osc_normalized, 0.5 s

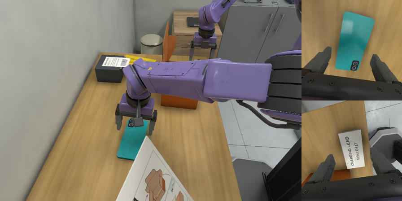R 410 -327 53, 0 0 -100, -100 -5 0, 84. L 630 140 54, 11 1 -99, 99 4 11, 94. Base. Camera 514 540 566, 12 -72 -69, -99 -16 0

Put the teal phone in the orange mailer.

[0.000, 0.000, 0.000, 0.000, 0.000, 0.000, -0.79, -0.029, 0.019, 0.002, -0.016, 0.072, -0.047, -0.99, 0.000, 0.000, 0.000]
